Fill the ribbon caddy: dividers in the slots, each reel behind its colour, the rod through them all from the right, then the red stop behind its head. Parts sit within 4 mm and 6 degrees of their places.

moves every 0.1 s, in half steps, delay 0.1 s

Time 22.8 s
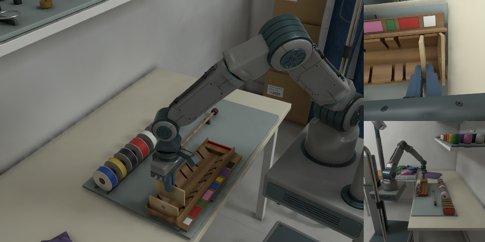C534 R490698449501600500447501415005e556580444

hold
R498508501
R498516501
R498520501
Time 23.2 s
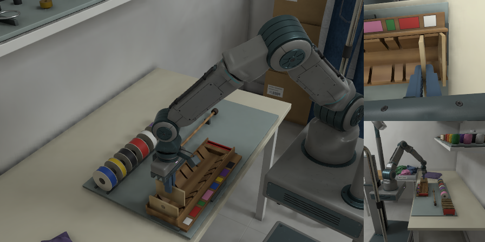C534 R490700449501600500447501415005e555581444

R500520500
R500526500
R500530500
R500526500
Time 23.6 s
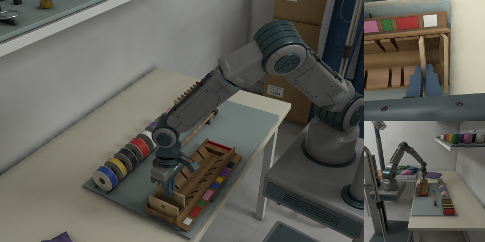C534 R490704449501600500447501415005e553583443

R501518502
R501510502
R500504500
hold
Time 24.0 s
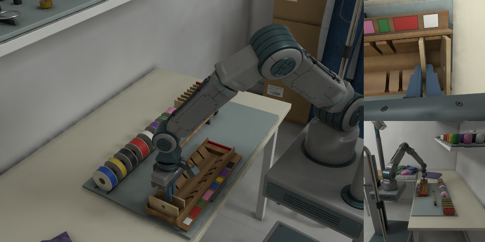C534 R490708449501600500447500415005e551585443

hold
R500500500500500500512
hold
hold
hold
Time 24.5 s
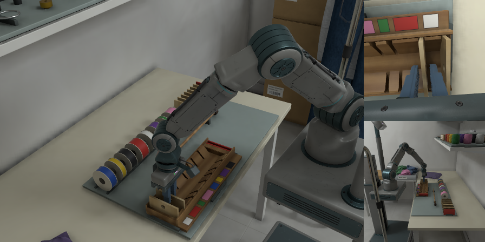C534 R490708449501600500447501415017e551586443

R500488500
R500470500
R502446506
R503428520e533464513
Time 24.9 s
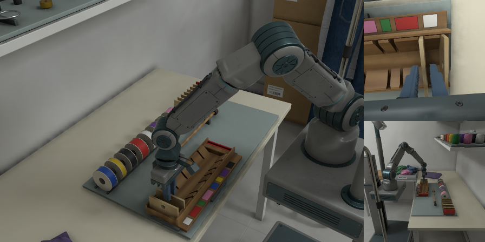C534 R490702450501600500447500415017e554582444

R504430545e528464524
R507454575e514470537
R508480600e499478548
R507496608e489488551
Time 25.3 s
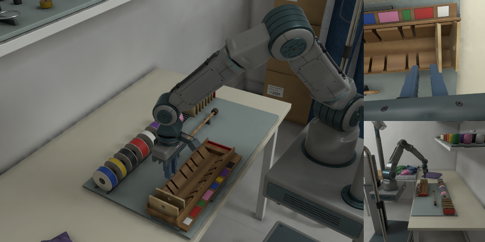C534 R491692461501600500447500415017e558577449

R510504608e483494551
R510506608e482496549
R508506610e481500550
R507506608e480502553
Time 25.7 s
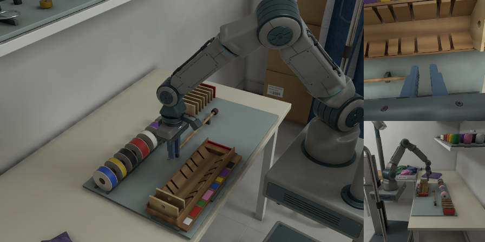C534 R493692487501600499447500415017e554575462

R509506607e480504553
R510506608e480508553
R508506610500500500500
R507506608
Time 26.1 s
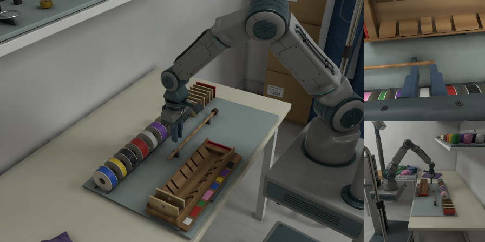C534 R495694507501600499448500415017e551576471

R509506607
R509506607
R510506608
R510506608
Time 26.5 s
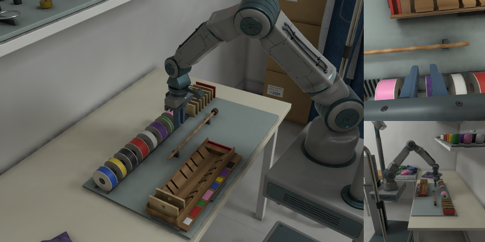C534 R496695533501600498448499415017e546579488

R507506608e482526559
R507506608500500500500e482530559
R507506608e486532564
R509506607e488534567
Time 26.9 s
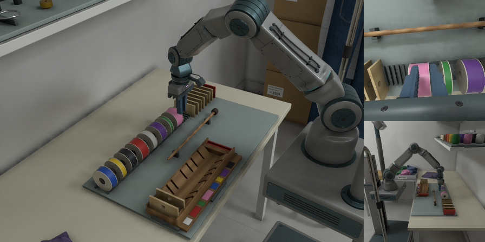C534 R498696553501600498448499415017e543584497

R509510604e490538566
R508514600
R507518585
R506518566
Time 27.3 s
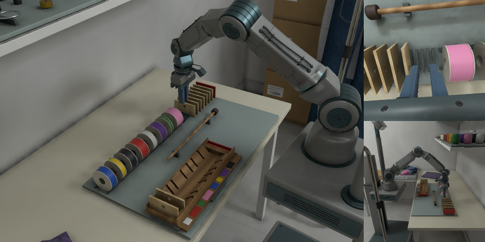C534 R500699576501600498447498415017e541594515

R503514543
R500510520
R500506503
hold
